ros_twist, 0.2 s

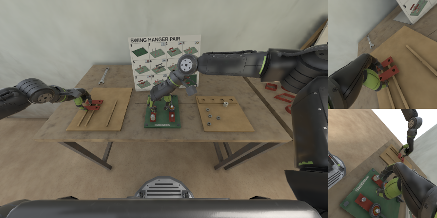R 422 19 82, 1 0 -100, -17 99 0, 32, tips 15 24 125, 23 70 125, 6 71 125, -10 39 65, -22 39 60. L 483 401 36, 3 0 -100, -100 0 -3, 21, tips 15 -21 125, 15 -72 125, 6 -43 74, -10 -40 66, -21 -39 60. Base. Head 0 50. Camera 99 3 464, 64 0 -77, 0 -100 0

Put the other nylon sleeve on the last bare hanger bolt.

right_twist: {linear: {x: 0.059, y: -0.220, z: 0.016}, angular: {x: 0.00, y: 0.00, z: 0.00}}
right_gripper: {position: 0.032}
right_thumb: {thumb_x: 0.000, thumb_y: 0.000, thumb_z: 0.000}
right_index: {index_x: 0.000, index_y: 0.000, index_z: 0.000}
right_middle: {middle_x: 0.000, middle_y: 0.000, middle_z: 0.000}
right_ring: {ring_x: 0.000, ring_y: 0.005, ring_z: 0.004}
right_little: {little_x: 0.000, little_y: 0.000, little_z: 0.000}
left_twist: {linear: {x: 0.001, y: -0.002, z: 0.000}, angular: {x: 0.00, y: 0.00, z: 0.00}}
left_gripper: {position: 0.021}
left_thumb: {thumb_x: 0.000, thumb_y: 0.000, thumb_z: 0.000}
left_index: {index_x: 0.000, index_y: 0.000, index_z: 0.000}
left_middle: {middle_x: 0.000, middle_y: 0.000, middle_z: 0.000}
left_ring: {ring_x: 0.000, ring_y: 0.000, ring_z: 0.000}
left_little: {little_x: 0.000, little_y: 0.000, little_z: 0.000}
cmd_vel: {linear: {x: 0.000, y: 0.000}, angular: {z: 0.00}}
head: {pan: 0.00, tilt: 0.00}
